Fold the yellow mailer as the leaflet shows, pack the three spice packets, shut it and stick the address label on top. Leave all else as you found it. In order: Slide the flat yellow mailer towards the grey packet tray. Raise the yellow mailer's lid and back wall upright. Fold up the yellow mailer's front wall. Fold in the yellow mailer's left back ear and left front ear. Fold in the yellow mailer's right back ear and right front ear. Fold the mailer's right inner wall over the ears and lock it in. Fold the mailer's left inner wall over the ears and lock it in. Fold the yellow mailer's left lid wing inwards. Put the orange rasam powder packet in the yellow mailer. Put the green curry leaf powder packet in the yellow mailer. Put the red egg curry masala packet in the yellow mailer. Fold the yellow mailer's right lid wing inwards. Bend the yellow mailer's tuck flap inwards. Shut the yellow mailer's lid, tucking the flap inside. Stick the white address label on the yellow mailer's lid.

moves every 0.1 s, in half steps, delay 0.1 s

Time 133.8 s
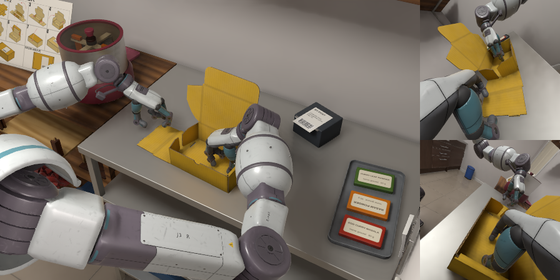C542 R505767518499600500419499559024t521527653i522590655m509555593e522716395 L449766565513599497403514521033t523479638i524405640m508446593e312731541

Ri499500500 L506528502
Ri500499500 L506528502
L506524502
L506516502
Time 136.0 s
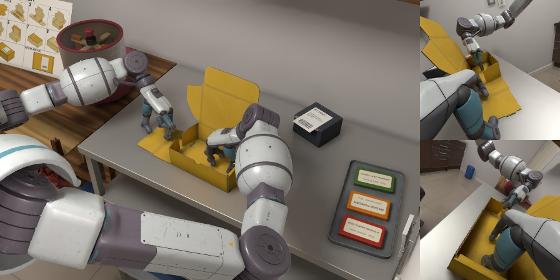C542 R505768518500600500419500559025t521527653i522589655m509555593e522716395 L451770559493595471422513561035t524481639i524405640m508446593e339729545

Rt499500501 L506488499504506498500t499498499
L508482503507490493500t498497499
L509478504509480487500t498496498e450504500
Ri500496500 L512478501511478483500t497496498
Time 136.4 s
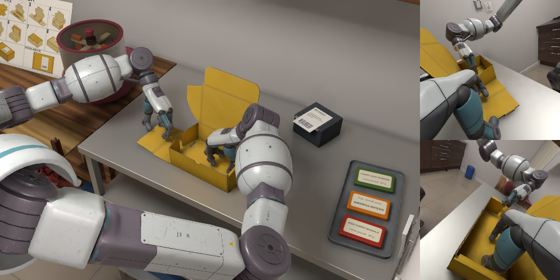C542 R505768518500600500419500559024t521527653i522589655m509555593e522716395 L451767558494596474427513567035t526481639i524405640m508446593e340728546

Rt499501501 L513472499509480482500
L518470495505486477500t497496498
L522472493504490476500t497496498
Rt499501500 L524474492501494477500t497496498
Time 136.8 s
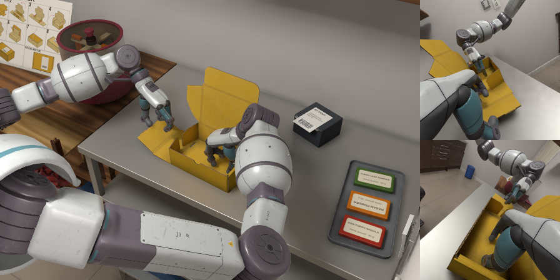C542 R505767518500600500419500559024t521527654i522588655m509555593e522716395 L453761558510598480420519557034t525480639i524405640m508446593e330730545

L529476493496496481500
L533480490494498484500t497498499
L534484492494500484500
L534490492494500484500t497499500
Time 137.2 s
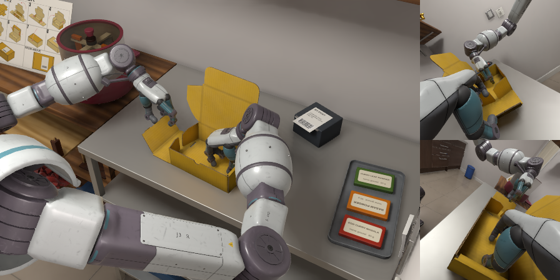C542 R505767518500600500419500559024t521527653i522588655m509555593e522716395 L458754556524595480422531554032t524478637i524405640m508446593e328733542

L529496493493500488500t498500501
L523500494496500492500
Rt499501500 L516504498
Ri500497499 L509506501499500497500t500500501
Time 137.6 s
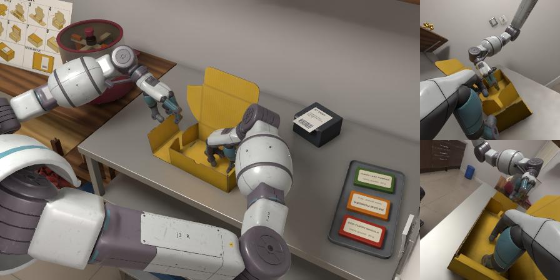C542 R505767518500600500419500559024t521527653i522588655m509555593e522716395 L464751553532592477425540553032t521478637i524405640m508446593e330736540

L508508503498500499500
Lt501500501
hold
L505506503t502500501
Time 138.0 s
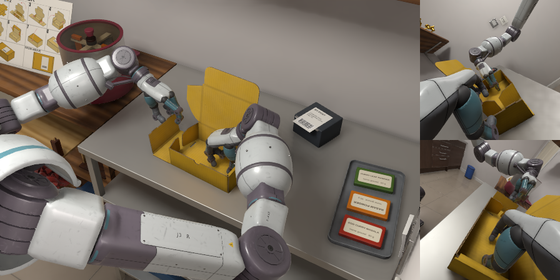C542 R505768518500600500419500559023t521528653i522588654m509555593e522716395 L464752553533591476425540553033t522479638i524405640m508446593e330736540

Rt499502501 L487498513501484510500
L464490529503464521500
L449490533503452528500
Ri500498500 L445498528497448529500t501499499
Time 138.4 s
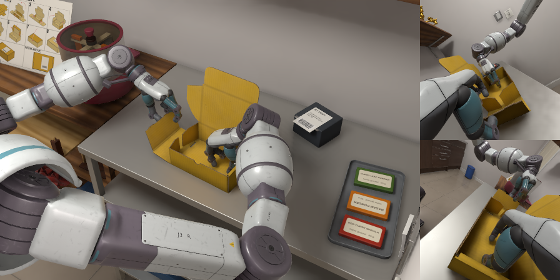C542 R505768517500600500419500559022t522529653i522587654m509555593e522716395 L460751556529594481417534544034t523479639i524405640m508446593e325734541

L445506519491448528500t500500499
Ri500499500 L444510509487448527500
Rt499500500 L446512502485446523500
Ri500500501 L450510503483446518500
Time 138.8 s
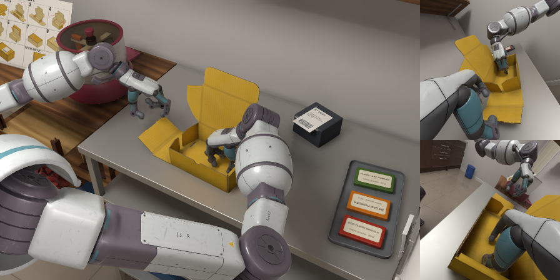C542 R505768517500600500419500559021t521529653i522587654m509555593e522716395 L445751559513598484401513502033t523479638i524405640m508446593e306728542

L456512502484444513500
Rt499499501 L461512501484442509500
Ri500502500 L465514498486442507500
L468514498487442506500
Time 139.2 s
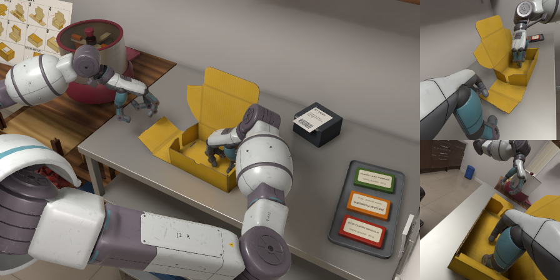C542 R505767518499600500419499559022t521528653i522586655m509555593e522716395 L435752559513597478408503460033t523479638i524405640m508446593e295728538

L471516497486442503500
Ri499502501 L471520497486442500500
L480544501483454493500
Rt499498501i499503501 L494572508479470484500
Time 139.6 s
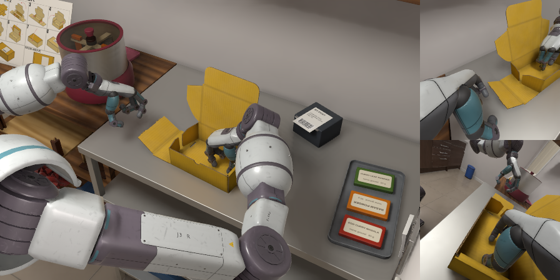C542 R505768517500600500419500559022t521529653i522587654m509555593e522716395 L429754558521595475429497429033t523479638i524405640m508446593e289731532

Ri499504500 L503566509486484486500
L504534508
L505508503499498497500
Ri499504500
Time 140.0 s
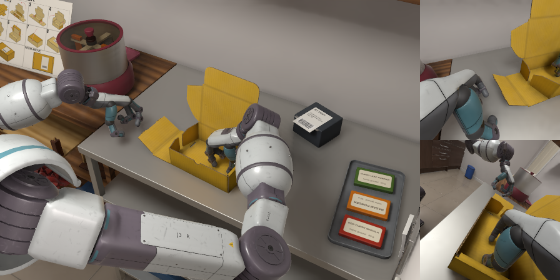C542 R505767517500600500419500559021t521529653i522587655m509555593e522716395 L428764558533590470440495420033t523479638i524405640m508446593e285737524

Rt499497500i499504500
Ri499504500 L504504505
Rt499496501i499504501 Lt500502502i499498502
Ri499505501 Lt501509509i498489510
